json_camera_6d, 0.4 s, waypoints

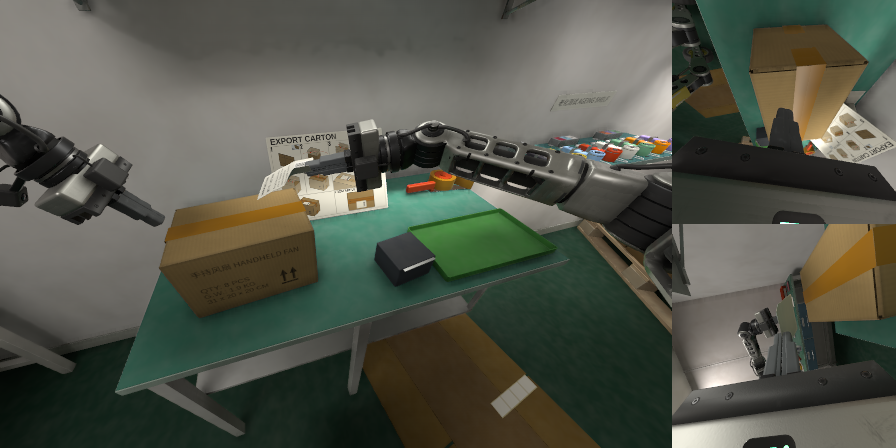R -43 -102 410, -98 16 11, 20 70 69, 0. L -329 -10 406, 35 53 77, -14 -79 60, 0. Base. Head -8 40. Camera 527, 0 -77 -64
{"right": {"position": [-0.043, -0.102, 0.410], "rotation": [-0.031, -0.696, 0.718, 0.196, 0.700, 0.687], "gripper": 0.000}, "left": {"position": [-0.329, -0.010, 0.406], "rotation": [-0.925, 0.317, 0.208, -0.136, -0.789, 0.599], "gripper": 0.000}, "base": [0.000, 0.000, 0.000], "head": [-0.139, 0.699]}

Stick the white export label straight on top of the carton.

{"right": {"position": [-0.134, -0.108, 0.408], "rotation": [-0.186, -0.677, 0.712, 0.410, 0.605, 0.683], "gripper": 0.000}, "left": {"position": [-0.330, -0.010, 0.406], "rotation": [-0.925, 0.318, 0.209, -0.136, -0.789, 0.599], "gripper": 0.001}, "base": [0.000, 0.000, 0.000], "head": [-0.138, 0.699]}
